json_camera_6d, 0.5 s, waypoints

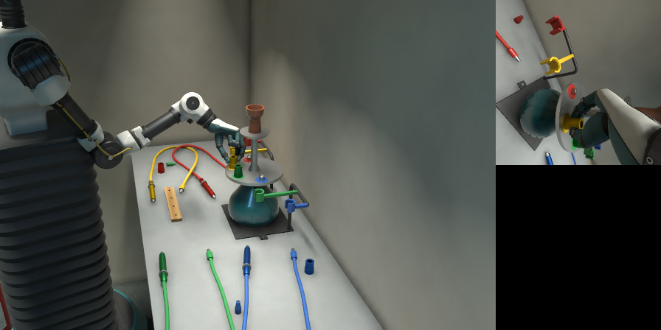R -49 -22 1630, 23 97 -6, 91 -19 38, 16, tips 14 29 124, 24 58 124, 8 62 126, -10 41 57, -22 41 51. Base. Camera 922, 1 -90 -44
{"arm": {"position": [-0.049, -0.022, 1.630], "rotation": [-0.359, 0.142, 0.922, 0.906, -0.186, 0.381], "gripper": 0.016, "thumb": [0.014, 0.029, 0.124], "index": [0.024, 0.058, 0.124], "middle": [0.008, 0.062, 0.126], "ring": [-0.010, 0.041, 0.057], "little": [-0.022, 0.041, 0.051]}, "base": [0.000, 0.000, 0.000]}

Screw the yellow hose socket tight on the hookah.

{"arm": {"position": [-0.050, -0.020, 1.628], "rotation": [-0.503, 0.179, 0.845, 0.806, -0.255, 0.534], "gripper": 0.030, "thumb": [0.015, 0.024, 0.124], "index": [0.023, 0.070, 0.125], "middle": [0.008, 0.069, 0.125], "ring": [-0.010, 0.040, 0.061], "little": [-0.021, 0.039, 0.057]}, "base": [0.000, 0.000, 0.000]}
